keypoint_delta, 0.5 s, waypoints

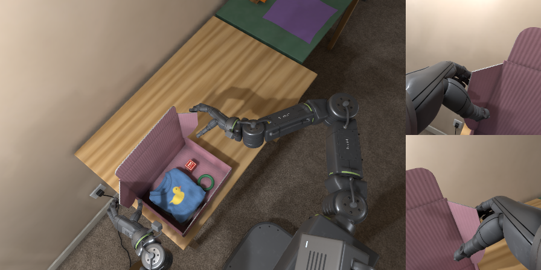R -59 880 427, -87 47 -11, -24 -22 95, 78, tips 13 -6 105, 18 84 106, 3 84 105, -11 84 102, -24 84 88. L -267 889 163, -11 48 87, 97 22 1, 59, tips 13 -4 105, 18 -75 105, 3 -76 105, -10 -76 102, -23 -78 91. Base. Camera 1116, -4 92 40, 100 4 0

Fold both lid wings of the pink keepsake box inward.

R498478505500500496498498505t500495499i500505499m500505500r500506500l500504498 L492485502503501499495499499t500500500i500499500m500500500r500500500l500501500 B500500500
